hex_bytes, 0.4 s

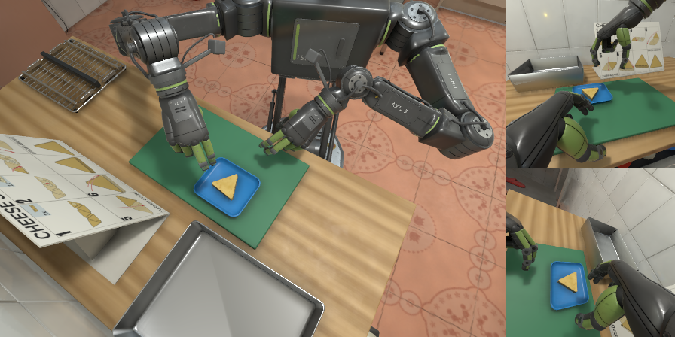R -129 492 303, 0 100 1, 34 1 -94, 66, tips 15 6 125, 23 88 126, 6 87 125, -10 40 66, -21 39 60. L 29 565 377, -58 79 18, 47 14 87, 67, tips 15 -6 124, 23 -88 125, 7 -87 125, -10 -40 66, -21 -39 60. Base. Camera 632, -3 89 45, 100 4 0

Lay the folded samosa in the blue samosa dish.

done
